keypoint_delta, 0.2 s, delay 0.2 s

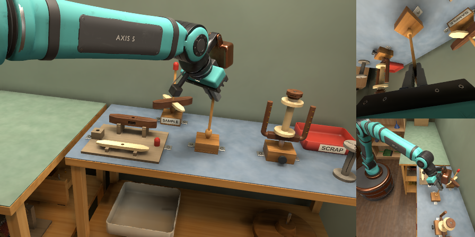R 127 284 769, 45 74 50, -74 0 67, 7. Camera 453, 3 43 90, 100 -8 0

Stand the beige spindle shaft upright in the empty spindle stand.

R500501499513500489487500511
